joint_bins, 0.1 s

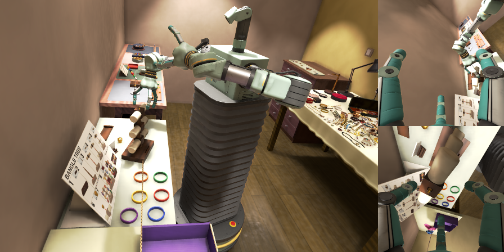R joints 61 46 -56 128 108 -113 -33, 449 -160 310, 25 25 -94, -78 63 -3, 104, tips 0 -60 147, 52 30 147, -52 30 147. L joints 120 61 -106 106 -9 55 154, 445 120 668, 1 -100 -7, -92 2 -40, 142, tips 0 82 147, 71 -41 147, -71 -41 147. Torso joints 480. Base. Camera 852 984 890, -45 -74 -49, -88 46 11

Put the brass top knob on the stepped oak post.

133 133 130 127 136 128 126 187 128 128 128 128 128 128 128 128 128 128 128 128 128 128 128 128 255 128 128 128 128 128 128 128 128 128 128 128 128 128
